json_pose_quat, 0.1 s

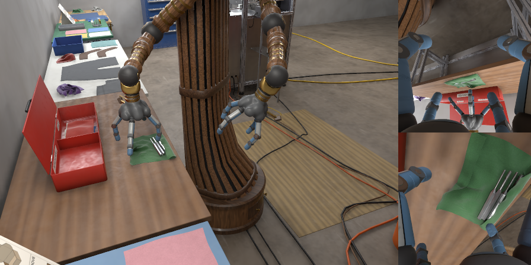R -116 -663 933, -1 -1 -100, 90 44 -1, 155, tips 0 -90 179, 146 0 157, 0 85 179, -146 0 157. L 272 -496 973, -49 -15 -86, 79 -50 -36, 160, tips 0 89 179, 90 0 179, 0 -90 179, -90 0 179. Base. Camera 654 -1505 1599, -42 75 -51, 88 47 -3
{"right": {"position": [-0.116, -0.663, 0.933], "rotation": [0.002, -0.530, -0.848, 0.006], "gripper": 0.155, "thumb": [0.000, -0.090, 0.179], "index": [0.146, 0.000, 0.157], "middle": [0.000, 0.085, 0.179], "ring": [-0.146, 0.000, 0.157]}, "left": {"position": [0.272, -0.496, 0.973], "rotation": [0.063, -0.826, -0.498, 0.258], "gripper": 0.160, "thumb": [0.000, 0.089, 0.179], "index": [0.090, 0.000, 0.179], "middle": [0.000, -0.090, 0.179], "ring": [-0.090, 0.000, 0.179]}, "base": [0.000, 0.000, 0.000]}

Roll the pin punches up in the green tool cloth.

{"right": {"position": [-0.116, -0.665, 0.932], "rotation": [0.003, -0.534, -0.845, 0.010], "gripper": 0.138, "thumb": [0.000, -0.082, 0.179], "middle": [0.000, 0.073, 0.179], "ring": [-0.146, 0.000, 0.158]}, "left": {"position": [0.272, -0.496, 0.972], "rotation": [0.063, -0.825, -0.498, 0.258], "gripper": 0.159, "thumb": [0.000, 0.090, 0.179], "index": [0.090, 0.000, 0.178], "middle": [0.000, -0.089, 0.178], "ring": [-0.090, 0.000, 0.178]}}
